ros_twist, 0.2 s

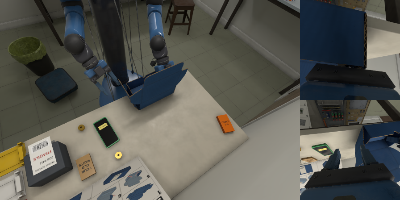R 373 -191 897, 59 28 -76, -27 95 14, 62. L 459 98 830, 70 1 -72, -1 100 0, 13. Base. Camera 773 -260 1453, -40 30 -87, 51 86 6

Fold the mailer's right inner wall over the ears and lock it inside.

right_twist: {linear: {x: 0.134, y: 0.049, z: 0.040}, angular: {x: 0.20, y: 0.14, z: 0.51}}
right_gripper: {position: 0.062}
left_twist: {linear: {x: 0.000, y: 0.000, z: 0.000}, angular: {x: 0.00, y: 0.00, z: 0.00}}
left_gripper: {position: 0.000}
cmd_vel: {linear: {x: 0.000, y: 0.000}, angular: {z: 0.00}}
